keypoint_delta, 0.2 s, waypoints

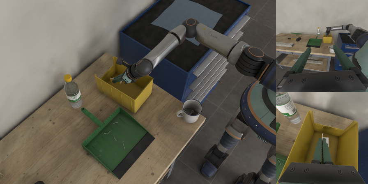R -101 1067 774, -58 77 27, 43 1 90, 2. L 510 775 305, -84 24 49, 49 -7 87, 80. Camera 2046, 1 83 55, 100 -1 0

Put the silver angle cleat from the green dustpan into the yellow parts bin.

R494533503501500503497500495 L500500500
